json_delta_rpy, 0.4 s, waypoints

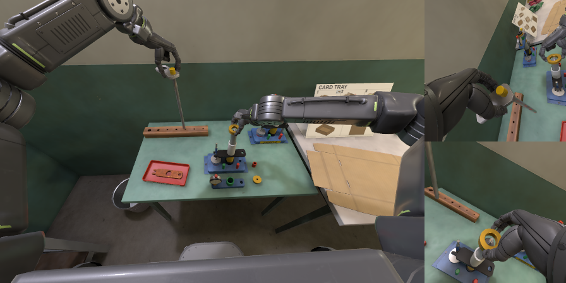R 537 -120 279, 2 29 -96, 100 -1 2, 41, tips 13 10 105, 21 64 105, 6 64 105, -9 36 47, -18 35 42. L 624 111 470, -1 0 -100, -70 72 0, 35, tips 13 -14 105, 20 -61 105, 6 -61 105, -8 -36 47, -18 -35 43. Base. Head -3 50. Camera 133 -4 687, 64 -3 -77, -5 -100 0

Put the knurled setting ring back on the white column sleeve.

{"right": {"position": {"x": -0.8, "y": -1.1, "z": -6.9}, "rotation": {"roll": 0.4, "pitch": -0.1, "yaw": 0.0}, "grip": 0.33, "thumb": {"thumb_x": 2.0, "thumb_y": 22.5, "thumb_z": -4.0}, "index": {"index_x": -1.3, "index_y": -10.0, "index_z": -1.5}, "middle": {"middle_x": -0.2, "middle_y": -11.0, "middle_z": -3.0}, "ring": {"ring_x": -0.2, "ring_y": 0.2, "ring_z": 0.0}, "little": {"little_x": 0.6, "little_y": -0.8, "little_z": 0.6}}, "left": {"position": {"x": -0.5, "y": 0.3, "z": 1.5}, "grip": 0.25, "thumb": {"thumb_x": 4.7, "thumb_y": -39.0, "thumb_z": -15.0}, "index": {"index_x": -2.8, "index_y": 18.9, "index_z": -6.0}, "middle": {"middle_x": -1.2, "middle_y": 17.2, "middle_z": -7.0}, "ring": {"ring_x": -0.2, "ring_y": 1.5, "ring_z": 0.6}, "little": {"little_x": 0.7, "little_y": 1.0, "little_z": 0.9}}, "base": {"forward": -0.2, "left": 0.1, "turn_left": 0.0}, "head": {"pan": 0.1, "tilt": 0.0}}
